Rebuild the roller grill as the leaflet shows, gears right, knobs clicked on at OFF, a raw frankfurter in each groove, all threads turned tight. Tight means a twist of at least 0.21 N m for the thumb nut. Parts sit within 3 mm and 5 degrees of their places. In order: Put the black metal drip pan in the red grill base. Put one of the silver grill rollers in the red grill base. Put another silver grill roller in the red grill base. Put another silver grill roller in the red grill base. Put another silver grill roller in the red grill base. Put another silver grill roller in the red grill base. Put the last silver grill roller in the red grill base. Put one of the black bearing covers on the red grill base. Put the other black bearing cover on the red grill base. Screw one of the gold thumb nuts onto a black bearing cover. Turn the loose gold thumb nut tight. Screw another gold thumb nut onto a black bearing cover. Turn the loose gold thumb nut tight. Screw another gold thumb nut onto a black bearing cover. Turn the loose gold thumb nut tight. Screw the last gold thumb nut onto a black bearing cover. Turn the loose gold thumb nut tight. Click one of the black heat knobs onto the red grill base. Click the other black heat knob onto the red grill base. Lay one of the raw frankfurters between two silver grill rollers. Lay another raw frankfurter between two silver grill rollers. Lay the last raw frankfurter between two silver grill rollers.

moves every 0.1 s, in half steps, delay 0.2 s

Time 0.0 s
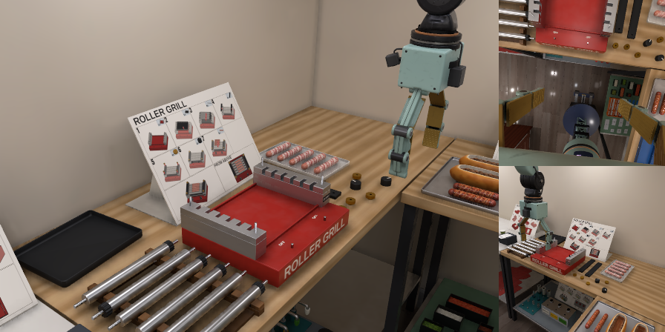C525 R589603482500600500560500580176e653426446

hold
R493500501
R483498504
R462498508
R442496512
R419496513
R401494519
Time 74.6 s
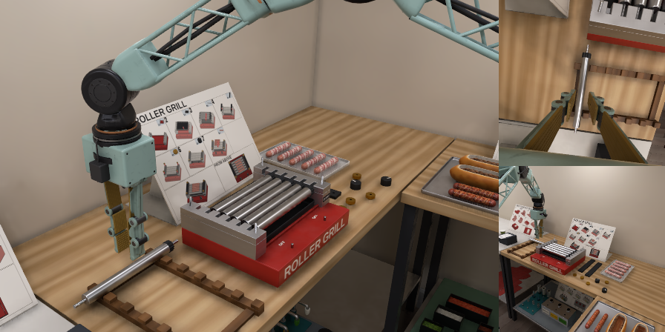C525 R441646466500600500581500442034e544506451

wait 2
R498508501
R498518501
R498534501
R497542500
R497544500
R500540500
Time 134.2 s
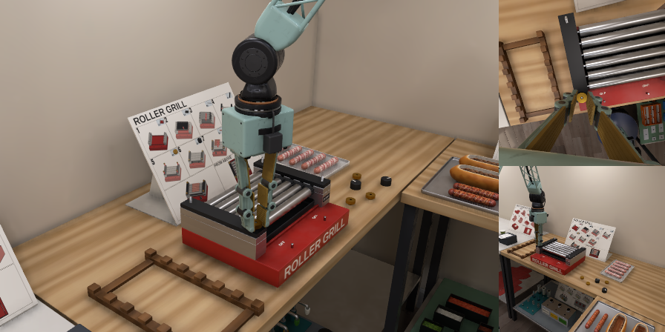C525 R507634475500600500583500556025e579458457

R500500500500586500500
R500500500500584500500
R500500500500584500500
R500500500500586500500
R500500500500586500500
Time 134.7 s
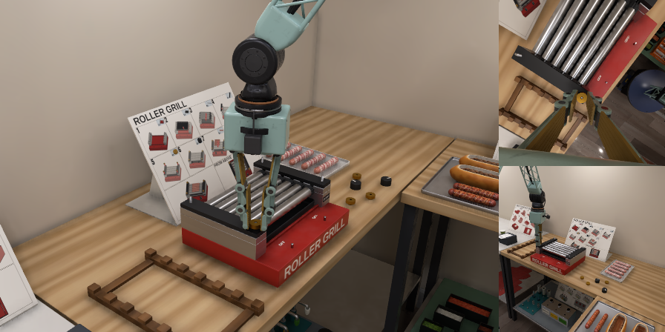C525 R507634475500600500597500474025e579458457

R500500500500586500500
R500500500500586500500
R499500498500586500500
R499500498500586500500
R500500500500586500510
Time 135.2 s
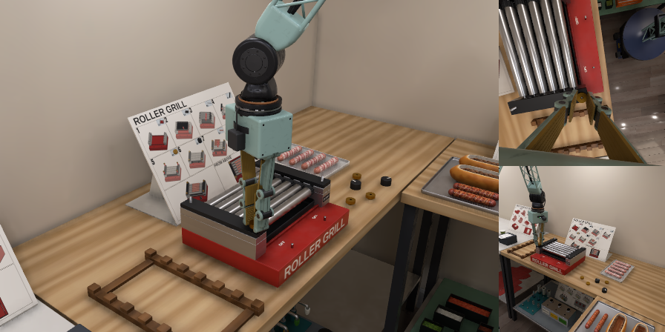C525 R507634475500600500550500414025e579458457

R500500500500564500509
R500500500500530500500
hold
hold
hold
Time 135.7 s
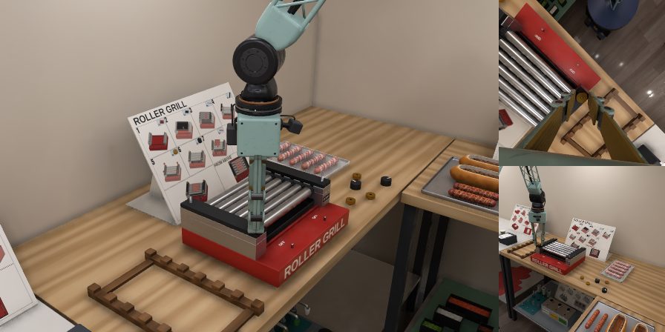C525 R507634475500600500500500400034e579457457

R500500500500464500500
R500500500500430500500
R500500500500414500500
R500500500500414500500
R500500500500414500500
R500500500500414500500
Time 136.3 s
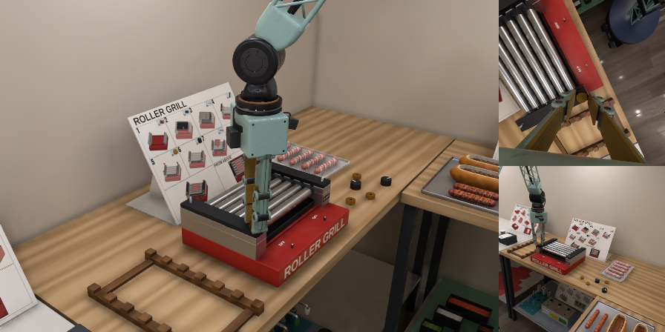C525 R507634475500600500539500408034e579457457

R500500500500414500500
R500500500500414500500
R500500500500416500500
R500500500500416500500
R500500500500414500500
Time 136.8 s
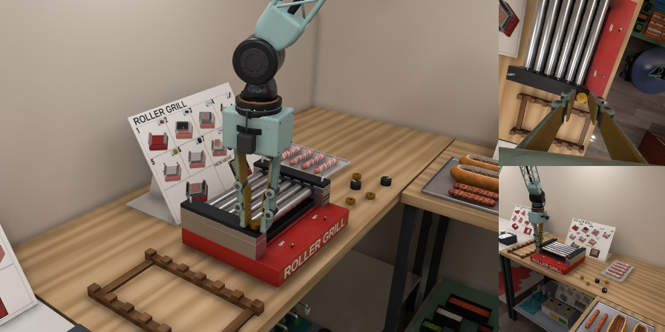C525 R507634475500600500589500455034e579457457

R500500500500414500500
R500500500500414500500
R500500500500414500500
R500500500500416500500
R500500500500416500500
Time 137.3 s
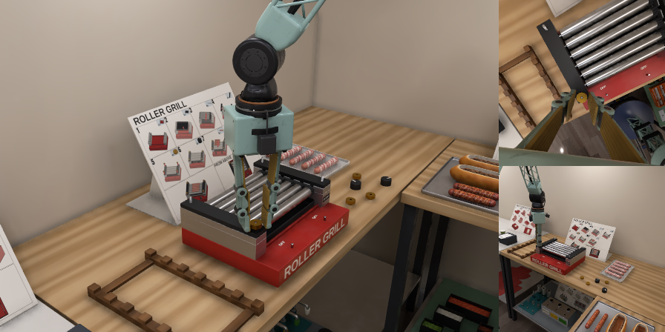C525 R507634475500600500595500531034e579457457

R500500500500414500500
R500500500500414500500
R500500500500416500500
R500500500500414500500
R500500500500414500500
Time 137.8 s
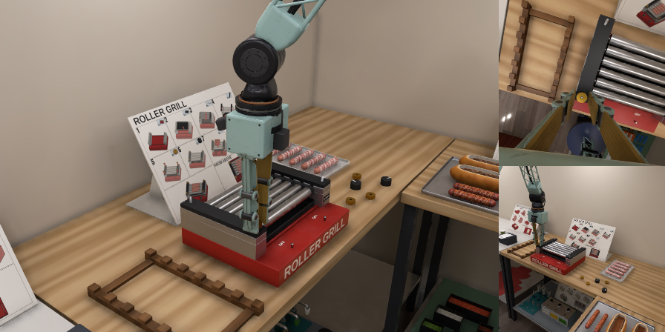C525 R507634475500600500539500592034e579457457

R500500500500416500500
R500500500500416500500
R500500500500414500500
R500500500500414500500
R500500500500414500500
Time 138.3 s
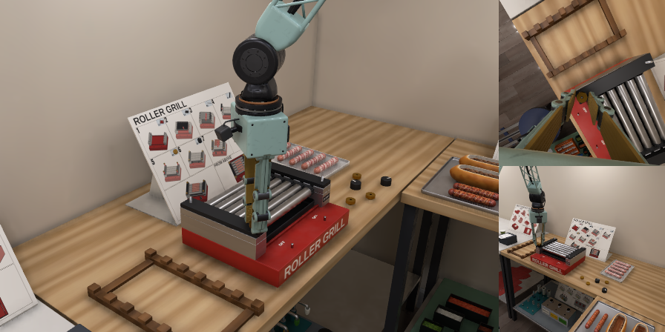C525 R507634475500600500463500593034e579457457

R500500500500414500500
R500500500500416500500
R500500500500414500500
R500500500500414500500
R500500500500416500500
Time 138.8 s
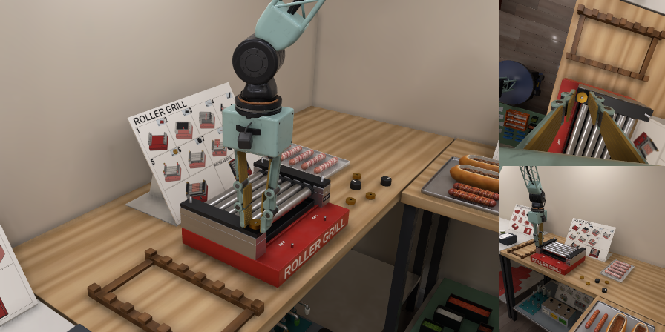C525 R507634475500600500411500546034e579457457

R500500500500416500500
R500500500500414500500
R500500500500414500500
R500500500500418500466
R500500500500444500500
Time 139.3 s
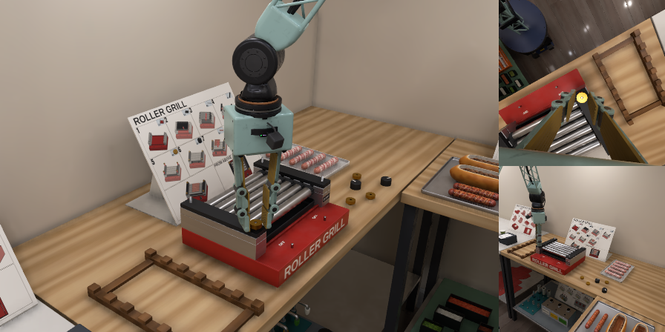C525 R507634475500600500407500463034e579458457

R500500500500476500500
hold
R500500500500502500500
R500500500500528500500
R500500500500562500500
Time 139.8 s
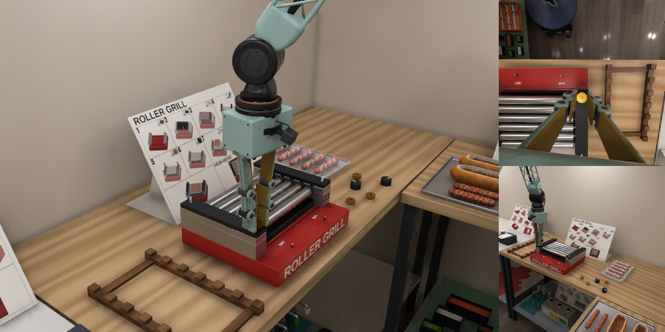C525 R507634475500600500430500429025e579458457

R500500500500582500500
R500500500500586500500
R500500500500586500500
R500500500500586500500
R500500500500586500500
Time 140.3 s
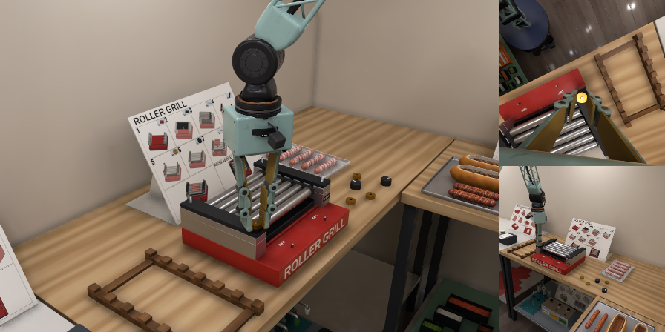C525 R507634475500600500406500466025e579458457

R500500500500586500500
R500500500500586500500
R500500500500584500500
R500500500500584500500
R500500500500586500500
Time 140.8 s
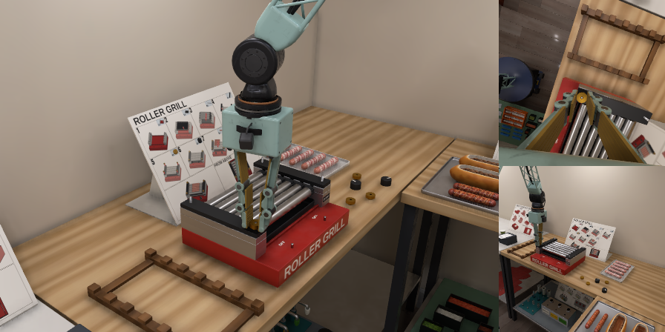C525 R507634475500600500413500549025e579458457

R500500500500586500500
R500500500500586500500
R500500500500586500500
R500500500500586500500
R500500500500584500500
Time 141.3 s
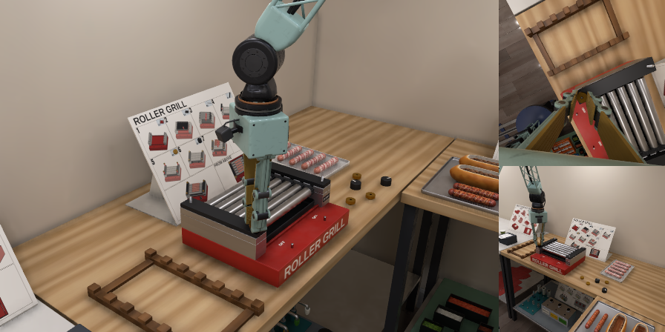C525 R507634475500600500473500596025e579458457

R500500500500586500500
R500500500500586500500
R500500500500586500500
R500500500500586500500
R500500500500584500500
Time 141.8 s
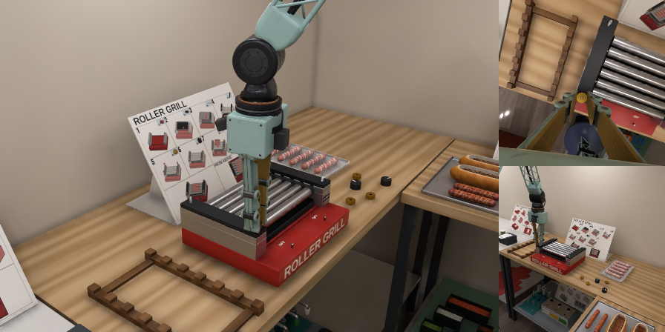C525 R507634475500600500542500591025e579458457

R500500500500586500500
R500500500500586500500
R500500500500586500500
R500500500500586500500
R500500500500586500500
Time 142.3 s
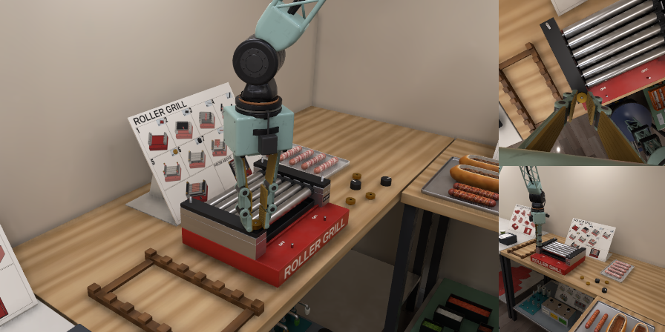C525 R507634475500600500594500535025e579458457

R500500500500586500500
R500500500500586500500
R500500500500584500500
R500500500500584500500
R500500500500584500500
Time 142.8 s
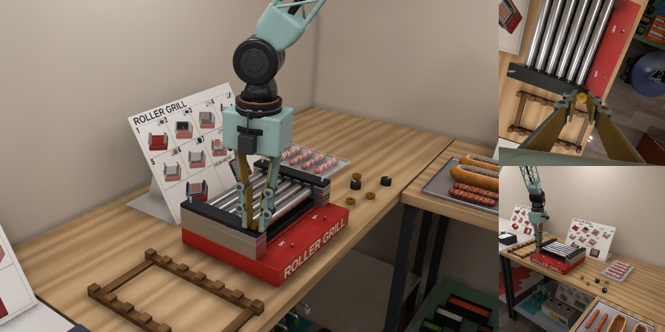C525 R507634475500600500588500452025e579458457

R500500500500586500500
R500500500500586500500
R500500500500586500510
R500500500500564500509
R500500500500530500500
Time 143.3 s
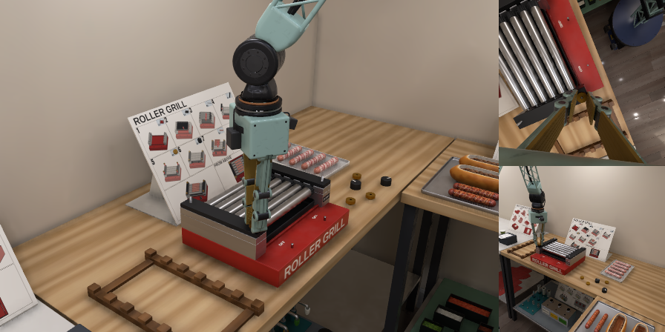C525 R507634475500600500537500407025e579458457

hold
R500500500500500500500
hold
hold
R500500500500464500500
R500500500500430500500
